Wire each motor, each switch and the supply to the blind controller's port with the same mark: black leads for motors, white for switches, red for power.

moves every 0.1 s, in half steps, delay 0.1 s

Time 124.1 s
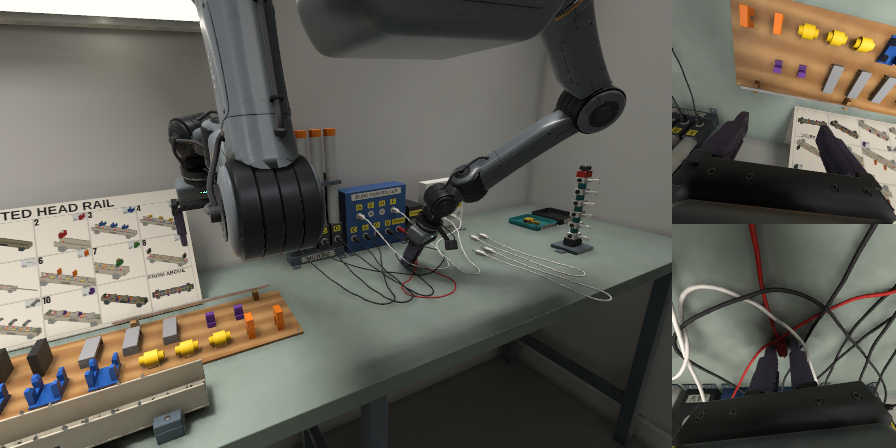C518 R543606474470590531429500429020e631502440 L427560418490597523409500458094e478522332

R501500498
hold
hold
hold
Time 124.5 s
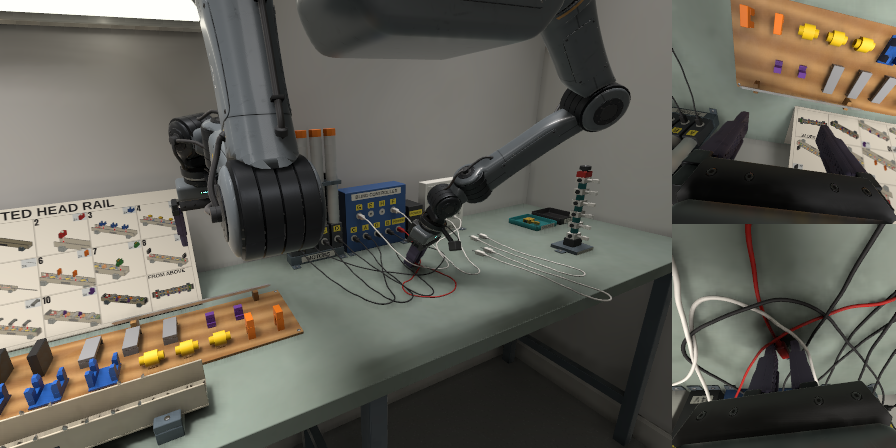C518 R544606474470590531429500429020e631502440 L427560418490597523409500458094e478522332

hold
R501500496
R502500493
hold
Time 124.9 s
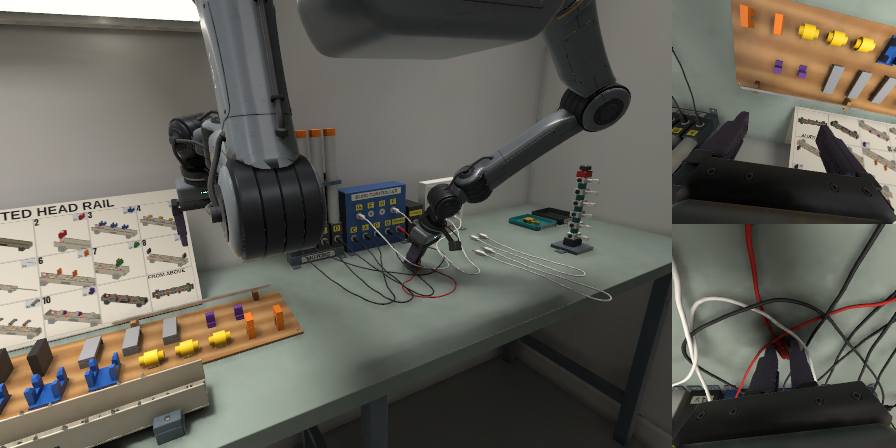C518 R544606473470590531429500429020e632502439 L427560418490597523409500458094e478522332

hold
hold
hold
R500502500500500500480
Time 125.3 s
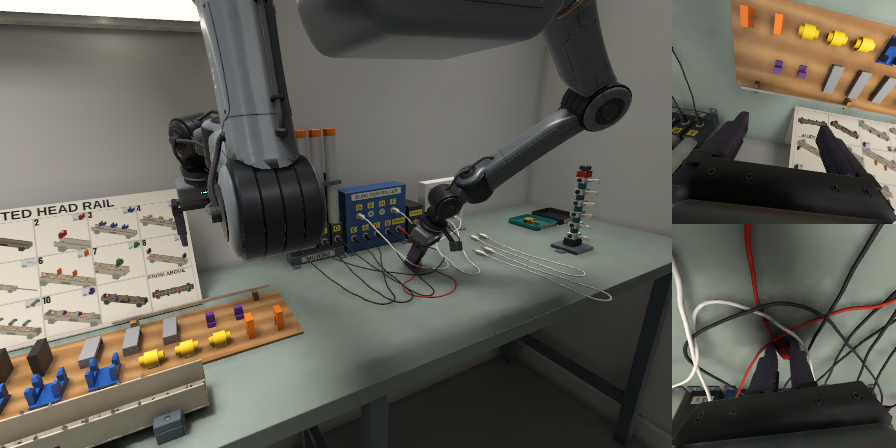C518 R544606473470590531429500429020e632502439 L427560418490597523409500458094e478522332

hold
hold
hold
hold
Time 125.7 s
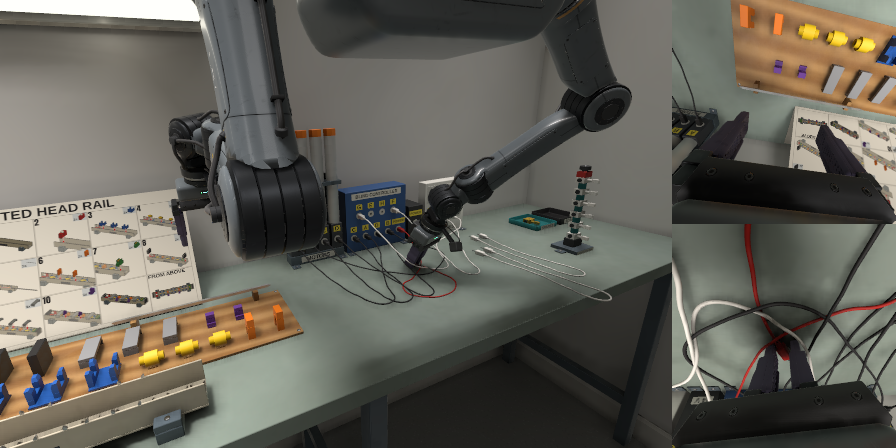C518 R544606473470590531429500429019e631502439 L427560418490597523409500458094e478522332

hold
hold
hold
R500492500
R500476500
